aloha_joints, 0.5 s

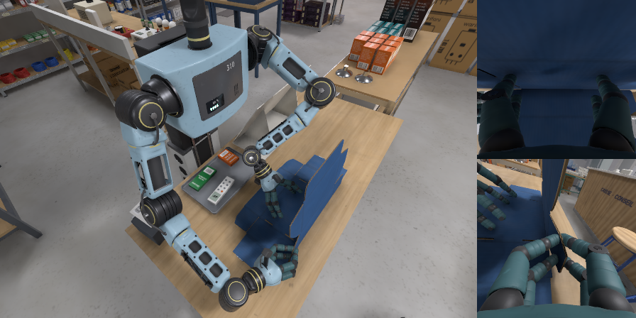R joints 11 21 -6 67 97 -75 -24, 494 -155 848, 25 92 -29, 95 -18 25, 0, tips 19 -2 127, 19 10 130, -19 9 130, -19 -4 129. L joints 70 6 -130 108 13 -89 41, 382 5 828, 75 -1 -66, 1 100 0, 112, tips 18 66 131, 19 -67 131, -19 -66 131, -19 66 131. Torso joints 762. Base. Camera 558 -421 1566, -46 49 -74, 77 64 -6
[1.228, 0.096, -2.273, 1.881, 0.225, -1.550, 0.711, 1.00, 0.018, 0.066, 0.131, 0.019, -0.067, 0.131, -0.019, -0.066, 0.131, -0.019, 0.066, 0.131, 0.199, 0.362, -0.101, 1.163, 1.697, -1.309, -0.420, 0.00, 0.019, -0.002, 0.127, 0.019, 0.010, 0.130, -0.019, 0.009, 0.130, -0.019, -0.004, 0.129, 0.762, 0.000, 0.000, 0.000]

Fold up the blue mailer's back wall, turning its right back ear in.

[1.209, 0.089, -2.284, 1.845, 0.218, -1.533, 0.720, 0.91, 0.023, 0.059, 0.133, 0.019, -0.058, 0.134, -0.019, -0.066, 0.131, -0.019, 0.066, 0.131, -0.062, 0.421, -0.116, 1.632, 1.434, -0.986, 0.489, 0.00, 0.019, 0.014, 0.119, 0.019, -0.031, 0.095, -0.019, -0.029, 0.095, -0.019, 0.035, 0.092, 0.762, 0.000, 0.000, 0.000]
